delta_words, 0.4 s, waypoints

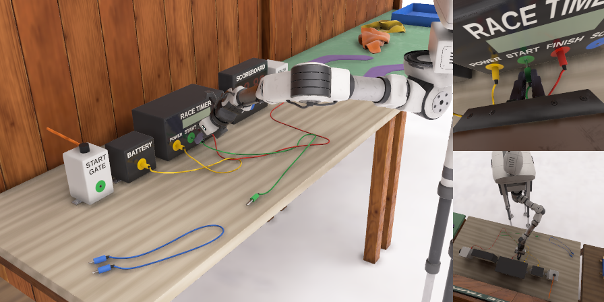R -115 732 1562, -53 73 43, 62 0 78, 12. Base. Camera 781, -2 45 89, 100 4 0

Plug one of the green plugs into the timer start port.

R left 19 up 1 away 16 tipaway 0 close 12 B500499500
